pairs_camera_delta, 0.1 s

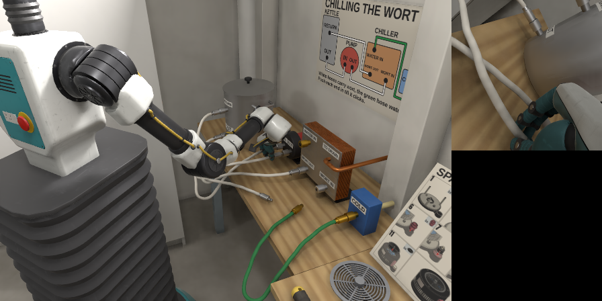R 175 20 1259, 33 68 65, -48 -47 74, 5, tips 20 35 125, 26 55 127, 7 55 127, -9 40 58, -21 40 52. Base. Camera 726, -5 -86 -51

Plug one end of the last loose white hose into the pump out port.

position x=-3 y=+1 z=-1 rotation rx=-0.1 ry=+0.1 rz=+0.2 grip=-5 thumb thumb_x=+1 thumb_y=+38 thumb_z=-19 index index_x=-7 index_y=-22 index_z=-10 middle middle_x=-3 middle_y=-21 middle_z=-12 ring ring_x=+0 ring_y=+0 ring_z=+0 little little_x=+0 little_y=+0 little_z=+0 | base forward=+0 left=+0 turn_left=+0.0
